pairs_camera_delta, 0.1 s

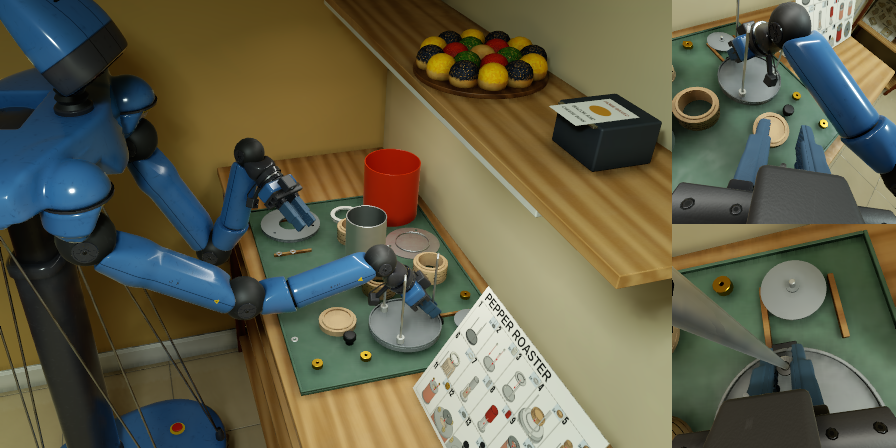R 238 208 1681, 61 56 56, 26 53 -81, 17. L -76 -4 1646, 62 77 -16, -59 32 -74, 28. Base. Camera 1156, 1 -84 -55

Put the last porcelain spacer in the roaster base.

R: position x=-1 y=+6 z=+4 rotation rx=+0.4 ry=+0.0 rz=-0.1 grip=+11 | L: position x=+0 y=+0 z=+0 | base forward=+0 left=+0 turn_left=+0.0
